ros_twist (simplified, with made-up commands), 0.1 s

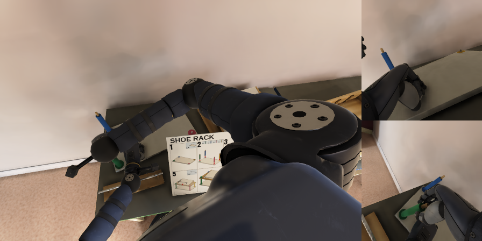R 477 19 161, 1 0 -100, 100 4 1, 19, tips 15 29 125, 21 64 126, 4 61 126, -13 60 122, -28 62 109. L 481 -112 29, 36 -45 -82, -85 20 -49, 0, tips 21 -44 80, 17 -47 124, 6 -43 74, -10 -40 66, -22 -38 60. Base. Head -40 56. Camera 101 -44 768, 42 -36 -83, -64 -77 0

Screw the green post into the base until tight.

right_twist: {linear: {x: -0.001, y: 0.004, z: 0.002}, angular: {x: 0.00, y: -0.02, z: -0.05}}
right_gripper: {position: 0.002}
right_thumb: {thumb_x: 0.013, thumb_y: 0.118, thumb_z: -0.037}
right_index: {index_x: -0.005, index_y: -0.073, index_z: -0.018}
right_middle: {middle_x: -0.001, middle_y: 0.005, middle_z: -0.016}
right_ring: {ring_x: 0.000, ring_y: 0.000, ring_z: 0.000}
right_little: {little_x: 0.000, little_y: -0.014, little_z: 0.000}
left_twist: {linear: {x: 0.000, y: 0.000, z: 0.000}, angular: {x: 0.00, y: 0.00, z: 0.00}}
left_gripper: {position: 0.000}
left_thumb: {thumb_x: 0.000, thumb_y: 0.000, thumb_z: 0.000}
left_index: {index_x: 0.000, index_y: 0.000, index_z: 0.000}
left_middle: {middle_x: 0.000, middle_y: 0.000, middle_z: 0.000}
left_ring: {ring_x: 0.000, ring_y: 0.000, ring_z: 0.000}
left_little: {little_x: 0.000, little_y: 0.000, little_z: 0.000}
cmd_vel: {linear: {x: 0.000, y: 0.000}, angular: {z: 0.00}}
head: {pan: 0.00, tilt: 0.00}
